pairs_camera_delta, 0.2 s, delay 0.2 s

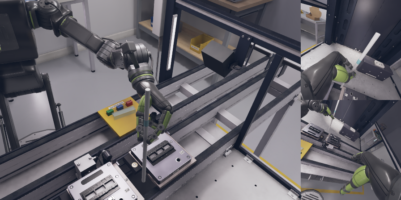R -424 -168 655, -6 75 66, 39 62 -68, 96, tips 15 -12 123, 21 106 124, 4 106 125, -13 107 122, -28 104 102. L -10 86 551, -32 91 -25, -93 -27 23, 0, tips 16 -37 125, 16 -57 125, 6 -44 67, -10 -42 59, -21 -41 54. Base. Camera 763, 6 -75 -66

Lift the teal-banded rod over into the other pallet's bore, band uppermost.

R: position x=+0 y=+0 z=+0 | L: position x=+70 y=-40 z=+51 rotation rx=+0.0 ry=+0.0 rz=+0.1 thumb thumb_x=+1 thumb_y=-6 thumb_z=-2 index index_x=+1 index_y=+5 index_z=-2 middle middle_x=+0 middle_y=+0 middle_z=+0 ring ring_x=+0 ring_y=+1 ring_z=+1 little little_x=+0 little_y=+0 little_z=+0 | base forward=+0 left=+0 turn_left=+0.0
